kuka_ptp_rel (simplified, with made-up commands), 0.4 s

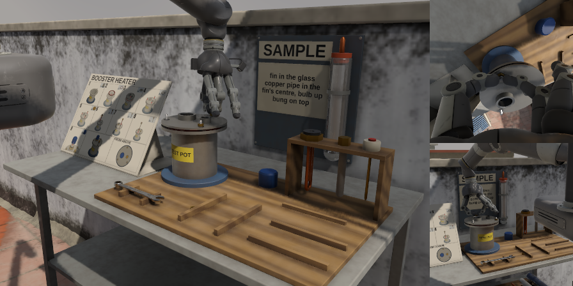R joints -34 71 -34 48 1 92 96, 721 233 183, -13 -12 -99, -40 -90 16, 5, tips 0 -16 158, 30 107 170, 0 13 161, -30 113 167. Torso joints 906. Base. Camera -30 -565 385, 67 70 -26, 72 -69 0

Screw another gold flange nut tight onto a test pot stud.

PTP_REL {A1 0.95, A2 -2.47, A3 4.28, A4 3.25, A5 -1.81, A6 -4.61, A7 -15.89}
GRIP(10.2)
SET_thumb({thumb_x 0.0, thumb_y -15.2, thumb_z 7.1})
SET_index({index_x 0.0, index_y 1.5, index_z -1.3})
SET_middle({middle_x 0.0, middle_y 23.0, middle_z 13.0})
SET_ring({ring_x 0.0, ring_y -1.0, ring_z 0.0})
